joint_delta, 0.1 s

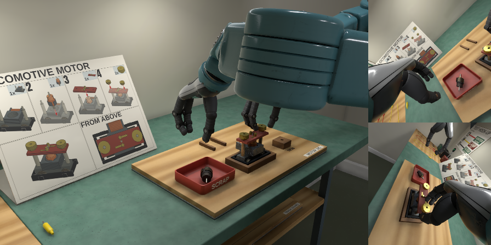R joints 108 29 -111 102 81 -38 24, 505 -30 117, 0 -1 -100, 57 82 -1, 33, tips 15 22 124, 24 70 125, 7 71 125. L joints 115 56 -109 113 66 -58 58, 536 232 171, 0 0 -100, -99 15 0, 42, tips 15 -18 124, 24 -75 125, 7 -75 125. Torso joints 295. Base. Camera 114 822 472, 57 -74 -36, -79 -61 1

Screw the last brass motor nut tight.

R445504566426687467152499t500500500i500500500m500500500 L499500500499500501500501t500499500i500500500m500500500 B500500500
